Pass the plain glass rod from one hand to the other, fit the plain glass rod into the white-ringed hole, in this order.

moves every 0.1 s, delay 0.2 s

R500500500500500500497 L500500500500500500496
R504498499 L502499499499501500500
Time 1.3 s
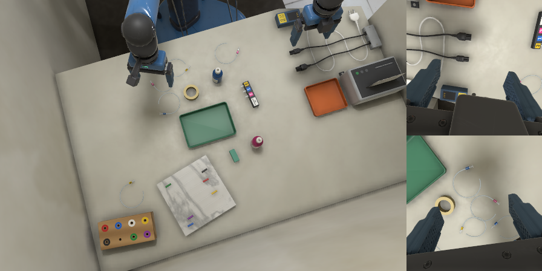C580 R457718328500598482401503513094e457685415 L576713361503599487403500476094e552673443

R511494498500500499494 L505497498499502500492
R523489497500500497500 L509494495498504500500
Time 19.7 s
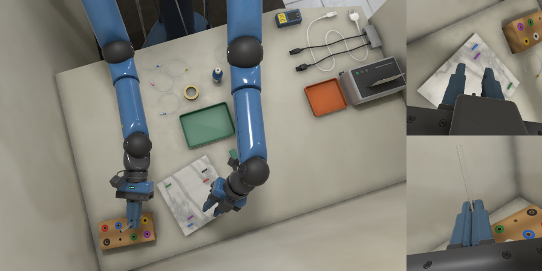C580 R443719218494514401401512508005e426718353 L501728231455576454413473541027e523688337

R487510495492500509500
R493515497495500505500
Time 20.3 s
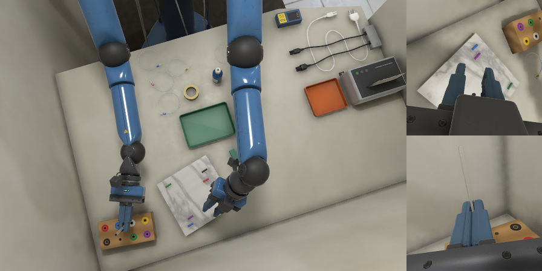C580 R437727215493500400400500507005e424718351 L501728230455576454413473541027e523688337

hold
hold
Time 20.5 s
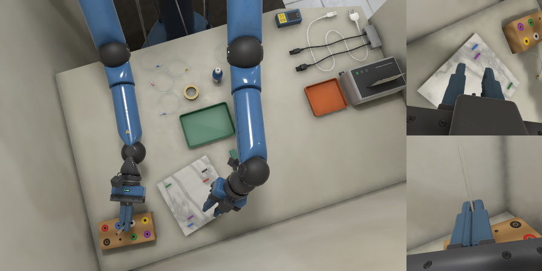C580 R437728215493500400400500507005e424718351 L501728230455576454413473541027e523688337

hold
R499500500498500500500
R499500499497500500500
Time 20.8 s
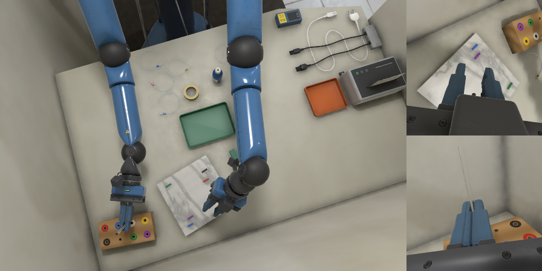C580 R437728215493500400400500507005e424718351 L501728230455576454413473541027e523688337

R499501499496501501500
R499501499494501501500
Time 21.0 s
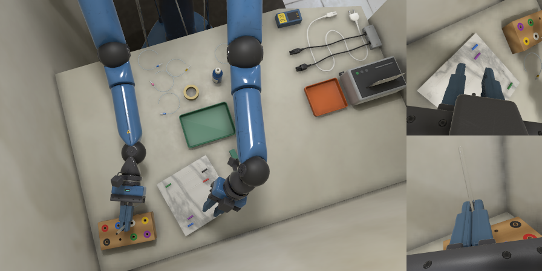C580 R437728215493498400400500507005e424717351 L501728230455576454413473541027e523688337

R500501500493500500500
R500500500493500500500
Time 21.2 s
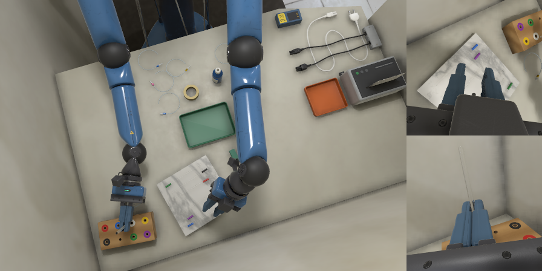C580 R437728215492494401400499508005e425717350 L501728230455576454413473541027e523688337

R500500500495500500500
R501499500497499500500
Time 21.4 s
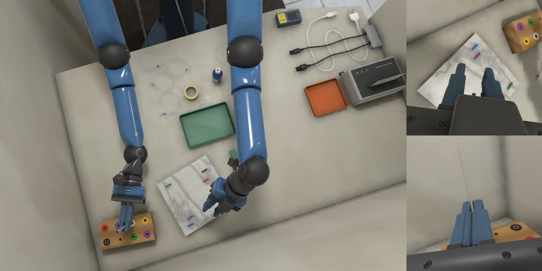C580 R437729215492488401400500508005e425715348 L501728230455576454413473541027e523688337

hold
R500500500499500500500
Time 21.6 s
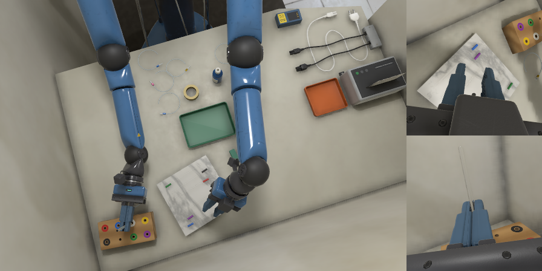C580 R437729214493486401400500507005e425715348 L501728230455576454413473541027e523688337

hold
hold
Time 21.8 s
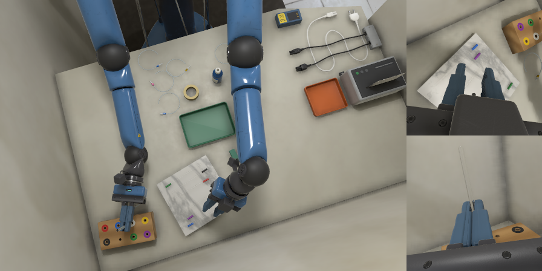C580 R437729214493485401400500507005e425714347 L501728231455576454413473541027e523688337

hold
hold
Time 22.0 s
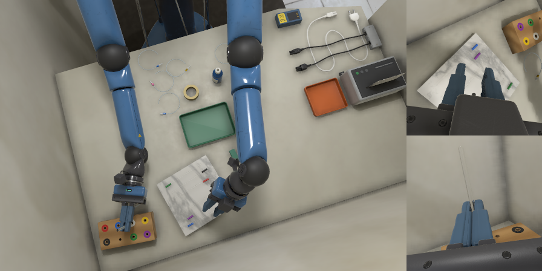C580 R437729214493485401400500507005e425714347 L501728230455576454413473541027e523688337

L500500500
R500500501 L500501500
R500501501 L500502501
R500502500e500504501 L500502501e500505501
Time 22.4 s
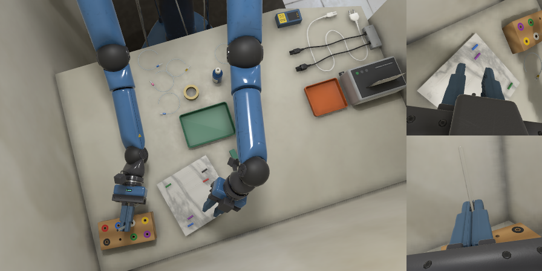C580 R437729214493485401400500507005e425714347 L501728230455576454413473541027e523688337

R500502500e500506500 L500502500e500505500
R500503500e500505500 L500502500e500504500
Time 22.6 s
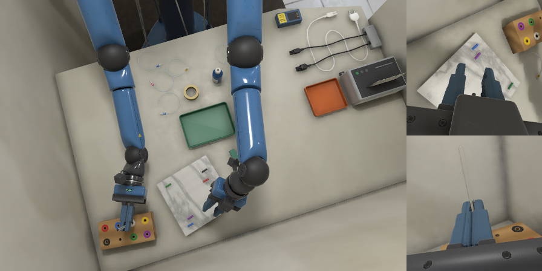C580 R437729214493485401400500507005e425715347 L501729231455576454413473541027e523689337

R500503500e500503500 L500502500e500503500
R500503500e500503500 L500503500e500504500
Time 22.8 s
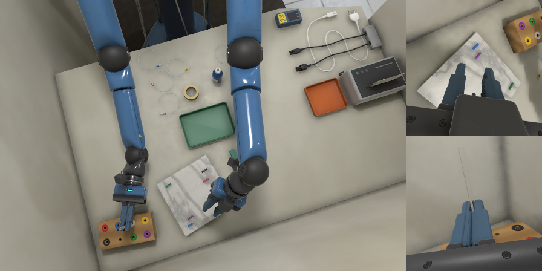C580 R437730214493485401400500507005e425716347 L501730230455576454413473541027e523690337

R500503500e500504500 L500503500e500504500
R500504501e500504500 L500504500e500504500
